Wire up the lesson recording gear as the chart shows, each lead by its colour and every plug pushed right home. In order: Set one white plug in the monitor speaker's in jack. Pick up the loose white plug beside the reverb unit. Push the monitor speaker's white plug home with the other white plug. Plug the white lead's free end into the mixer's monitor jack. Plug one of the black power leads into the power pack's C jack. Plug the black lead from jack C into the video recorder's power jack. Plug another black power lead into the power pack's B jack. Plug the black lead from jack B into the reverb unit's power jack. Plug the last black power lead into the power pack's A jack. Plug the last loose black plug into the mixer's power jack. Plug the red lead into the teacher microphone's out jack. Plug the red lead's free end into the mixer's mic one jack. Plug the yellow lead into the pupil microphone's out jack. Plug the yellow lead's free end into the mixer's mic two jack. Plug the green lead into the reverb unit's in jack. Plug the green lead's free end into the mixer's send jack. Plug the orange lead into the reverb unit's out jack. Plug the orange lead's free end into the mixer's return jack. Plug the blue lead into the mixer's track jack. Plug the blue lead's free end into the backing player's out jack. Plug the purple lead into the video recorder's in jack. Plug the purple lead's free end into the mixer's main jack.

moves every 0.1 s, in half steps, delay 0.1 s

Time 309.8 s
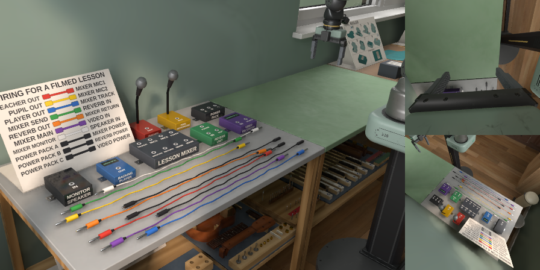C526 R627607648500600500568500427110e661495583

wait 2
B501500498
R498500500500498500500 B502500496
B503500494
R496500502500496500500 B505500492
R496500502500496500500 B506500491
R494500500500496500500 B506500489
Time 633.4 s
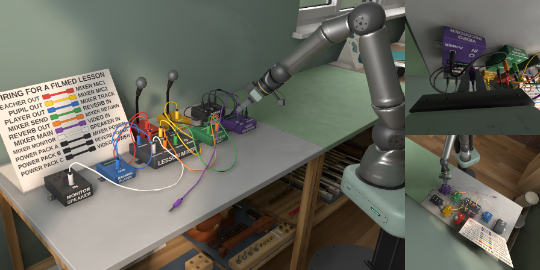C526 R540652621440576524463500407013e621549554

R500510500
R500512500
R500512500
R500512500
R500512500
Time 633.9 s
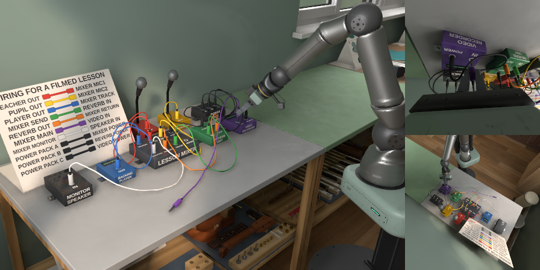C526 R540654620439576524463500407013e620550555

R500512500
R500512500
R500514500
R500516500
R500514500
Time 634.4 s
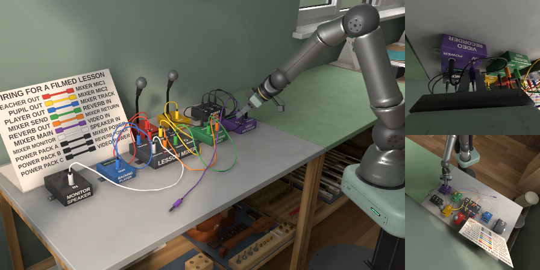C526 R540657620439576524463500407013e618551556

R500516500
R500520500
R500522502
R500524502
R500522500
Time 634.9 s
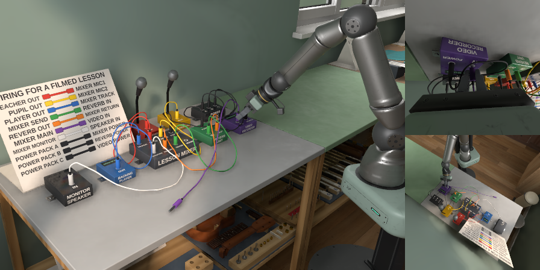C526 R540660620439575524463500407013e616552556

R500520500
R500522500
R500526500
R498502502500500500500
R500502500498500496500
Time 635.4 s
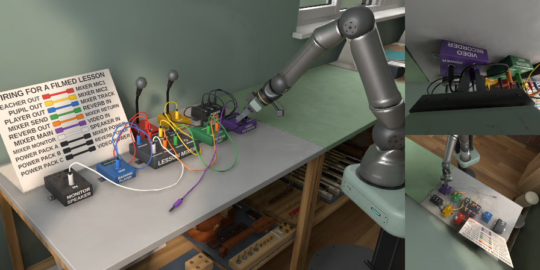C526 R540660620438574525463500407013e616552556

hold
hold
hold
hold
R500502500500500500511
R500502500500500498500
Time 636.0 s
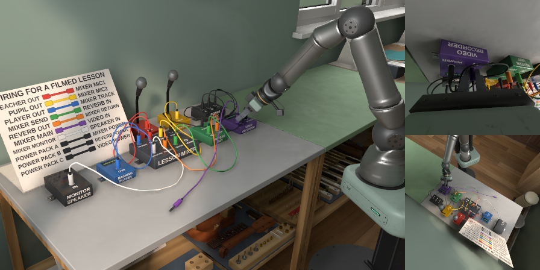C526 R540660620439575524463500407013e615552556

hold
hold
hold
R506494498
R512484497
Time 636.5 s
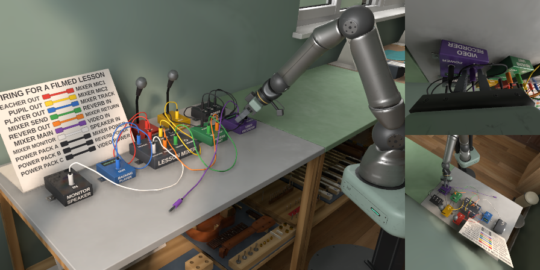C526 R540661620440576524463500407024e615552556

R520468493
R527456489
R525452489
R518460493
R510476497
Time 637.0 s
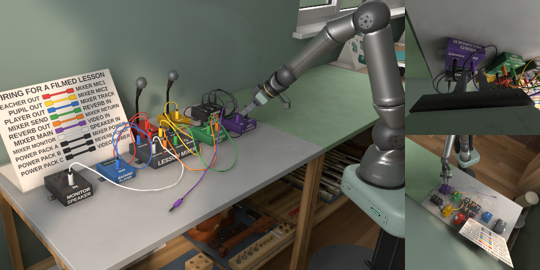C526 R546650618440576524463500407024e629546553

R504492498
hold
hold
R500488500498502500500
R498470498496504500500
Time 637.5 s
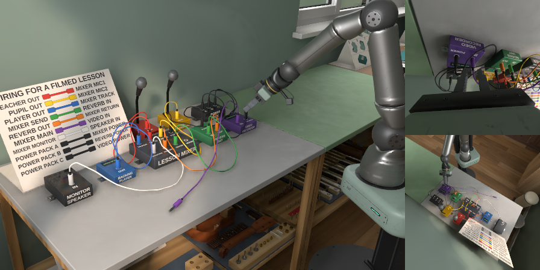C526 R547648618440576524463500407024e630546552

R496450494490506497500
R495436488484510493500
R489436471478516491500
R482444455474522491500
R473464441472524491500e497500476
